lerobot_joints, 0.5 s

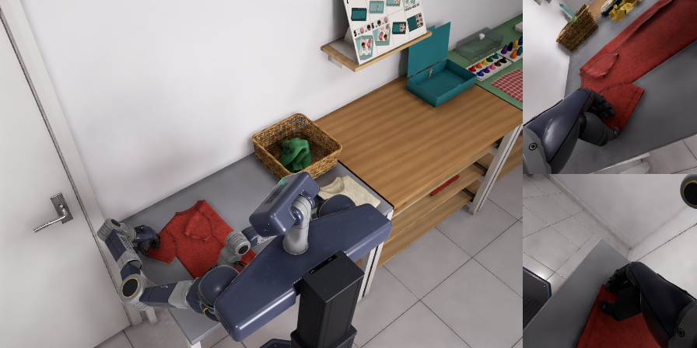R joints 13 50 -92 102 54 -60 -5, 282 129 818, 0 0 -100, -3 100 0, 22, tips 15 28 124, 21 65 125, 4 65 125, -12 66 122, -28 68 109. L joints 32 69 -74 36 102 -80 -89, 600 228 819, 0 0 -100, -7 100 0, 22, tips 14 -28 125, 21 -65 126, 4 -66 125, -13 -66 122, -28 -68 109. Torso joints 550. Base. Camera -525 524 2389, 55 -41 -73, -60 -80 0
{"right_j1.pos": 13.0, "right_j2.pos": 50.5, "right_j3.pos": -91.9, "right_j4.pos": 102.3, "right_j5.pos": 53.6, "right_j6.pos": -59.6, "right_j7.pos": -4.6, "right_grip.pos": 23, "right_thumb_x.pos": 15.0, "right_thumb_y.pos": 28.3, "right_thumb_z.pos": 124.2, "right_index_x.pos": 20.8, "right_index_y.pos": 65.3, "right_index_z.pos": 125.2, "right_middle_x.pos": 4.0, "right_middle_y.pos": 65.2, "right_middle_z.pos": 125.1, "right_ring_x.pos": -12.4, "right_ring_y.pos": 65.8, "right_ring_z.pos": 121.6, "right_little_x.pos": -27.9, "right_little_y.pos": 67.9, "right_little_z.pos": 109.1, "left_j1.pos": 31.8, "left_j2.pos": 69.3, "left_j3.pos": -73.8, "left_j4.pos": 35.8, "left_j5.pos": 102.3, "left_j6.pos": -79.6, "left_j7.pos": -89.3, "left_grip.pos": 23, "left_thumb_x.pos": 14.5, "left_thumb_y.pos": -28.1, "left_thumb_z.pos": 124.8, "left_index_x.pos": 21.0, "left_index_y.pos": -65.3, "left_index_z.pos": 125.6, "left_middle_x.pos": 4.1, "left_middle_y.pos": -65.7, "left_middle_z.pos": 124.9, "left_ring_x.pos": -12.8, "left_ring_y.pos": -65.7, "left_ring_z.pos": 121.8, "left_little_x.pos": -27.7, "left_little_y.pos": -68.0, "left_little_z.pos": 109.2, "t1.pos": 550.3, "forward.pos": 0.0, "left.pos": 0.0, "turn_left.pos": 0.0}

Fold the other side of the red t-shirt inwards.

{"right_j1.pos": 13.1, "right_j2.pos": 50.0, "right_j3.pos": -92.3, "right_j4.pos": 101.8, "right_j5.pos": 53.3, "right_j6.pos": -59.0, "right_j7.pos": -5.0, "right_grip.pos": 23, "right_thumb_x.pos": 15.4, "right_thumb_y.pos": 28.1, "right_thumb_z.pos": 124.2, "right_index_x.pos": 20.8, "right_index_y.pos": 64.9, "right_index_z.pos": 125.3, "right_middle_x.pos": 4.0, "right_middle_y.pos": 64.8, "right_middle_z.pos": 125.5, "right_ring_x.pos": -12.4, "right_ring_y.pos": 66.3, "right_ring_z.pos": 121.7, "right_little_x.pos": -27.0, "right_little_y.pos": 68.5, "right_little_z.pos": 109.1, "left_j1.pos": 31.4, "left_j2.pos": 69.0, "left_j3.pos": -73.7, "left_j4.pos": 35.1, "left_j5.pos": 102.2, "left_j6.pos": -79.3, "left_j7.pos": -89.9, "left_grip.pos": 23, "left_thumb_x.pos": 14.5, "left_thumb_y.pos": -27.8, "left_thumb_z.pos": 124.8, "left_index_x.pos": 21.0, "left_index_y.pos": -65.5, "left_index_z.pos": 125.8, "left_middle_x.pos": 4.1, "left_middle_y.pos": -65.8, "left_middle_z.pos": 124.9, "left_ring_x.pos": -12.8, "left_ring_y.pos": -65.6, "left_ring_z.pos": 121.8, "left_little_x.pos": -27.5, "left_little_y.pos": -68.4, "left_little_z.pos": 109.2, "t1.pos": 550.2, "forward.pos": -0.1, "left.pos": -0.1, "turn_left.pos": 0.0}
